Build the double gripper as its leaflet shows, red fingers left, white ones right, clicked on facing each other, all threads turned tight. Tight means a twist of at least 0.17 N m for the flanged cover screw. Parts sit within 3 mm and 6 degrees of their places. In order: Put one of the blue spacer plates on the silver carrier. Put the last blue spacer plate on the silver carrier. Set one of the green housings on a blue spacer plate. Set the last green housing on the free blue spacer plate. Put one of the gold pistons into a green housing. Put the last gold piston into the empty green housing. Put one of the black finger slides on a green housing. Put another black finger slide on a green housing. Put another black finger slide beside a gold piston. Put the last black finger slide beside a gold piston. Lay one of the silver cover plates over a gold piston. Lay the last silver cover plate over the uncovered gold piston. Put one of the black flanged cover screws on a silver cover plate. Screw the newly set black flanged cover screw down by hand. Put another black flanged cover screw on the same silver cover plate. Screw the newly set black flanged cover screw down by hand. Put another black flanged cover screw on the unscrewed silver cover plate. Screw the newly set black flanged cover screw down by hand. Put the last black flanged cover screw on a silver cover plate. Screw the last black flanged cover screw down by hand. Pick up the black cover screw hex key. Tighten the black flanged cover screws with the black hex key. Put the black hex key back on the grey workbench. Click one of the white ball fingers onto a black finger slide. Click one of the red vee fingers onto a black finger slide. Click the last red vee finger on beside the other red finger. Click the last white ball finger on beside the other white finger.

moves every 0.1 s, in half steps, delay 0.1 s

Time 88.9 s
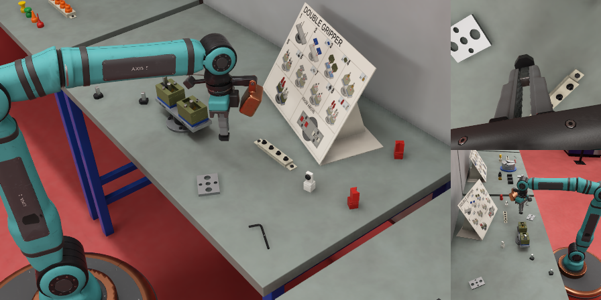C539 R475755592500600499520501598010

R413460635502598499500
R417460629503594501500
R429466610503580501500
R447474584501562502500
R468484550501536501500
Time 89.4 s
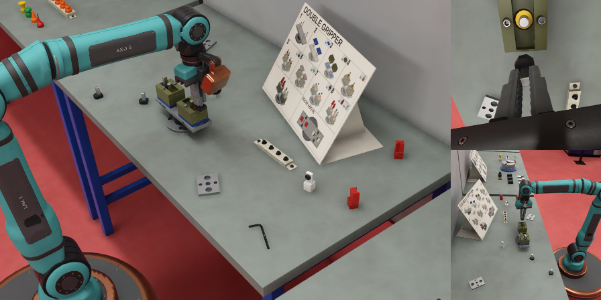C539 R459748617501600500575499566010

hold
R495496506502506501500
hold
hold
hold
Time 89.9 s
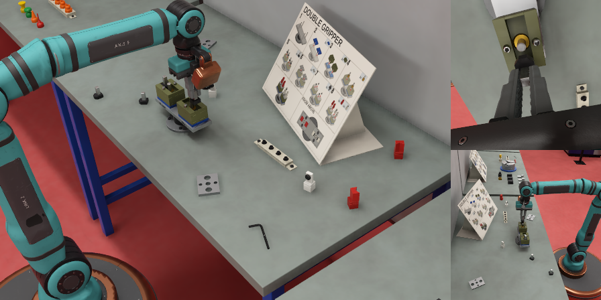C539 R457747622500600500582500557010

R497504501495500507500
R497512501491500513500
R498518503489500516500
R499520502489500516500
R497518501
R498516499
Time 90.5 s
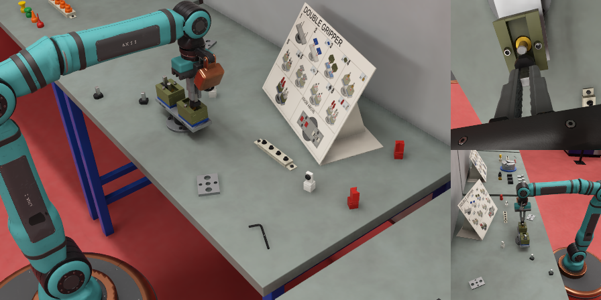C539 R457749622493600495582509556010

R500510500
hold
R500502500506500492500
R498502499511500484500
R497500498512500482500
